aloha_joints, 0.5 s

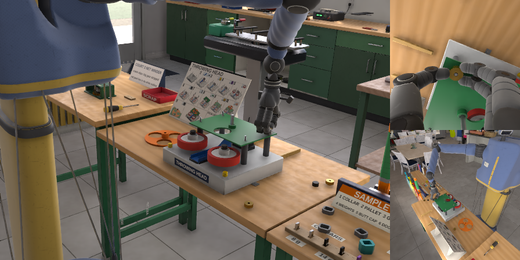R joints 92 54 -119 108 -63 -7 -61, 670 -378 920, 1 0 -100, -92 -38 -1, 16, tips 0 -21 158, 15 18 159, -15 18 159. Torso joints 870. Base. Camera -515 -1518 1548, 55 75 -36, 81 -58 3
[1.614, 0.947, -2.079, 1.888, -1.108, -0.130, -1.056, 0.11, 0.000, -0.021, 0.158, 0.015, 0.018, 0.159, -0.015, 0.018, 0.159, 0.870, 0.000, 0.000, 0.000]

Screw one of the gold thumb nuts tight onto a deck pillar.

[1.551, 0.959, -1.994, 1.878, -1.155, -0.150, -0.093, 0.01, 0.000, -0.008, 0.151, 0.015, 0.007, 0.154, -0.015, 0.008, 0.155, 0.873, 0.000, 0.000, -0.001]
